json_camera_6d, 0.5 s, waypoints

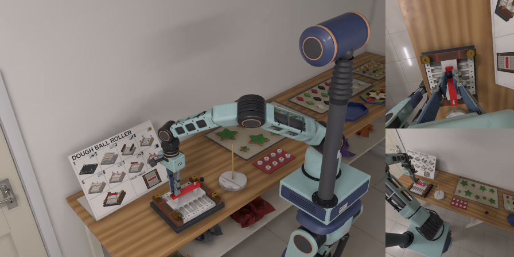R -74 251 1672, 6 85 52, -68 -35 64, 16. Base. Camera 1210, -6 -85 -52
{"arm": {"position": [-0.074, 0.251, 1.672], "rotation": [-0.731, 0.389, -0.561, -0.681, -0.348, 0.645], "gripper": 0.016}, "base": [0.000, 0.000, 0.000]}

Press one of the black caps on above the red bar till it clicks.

{"arm": {"position": [-0.073, 0.265, 1.681], "rotation": [-0.731, 0.391, -0.559, -0.680, -0.350, 0.644], "gripper": 0.007}, "base": [0.000, 0.000, 0.000]}
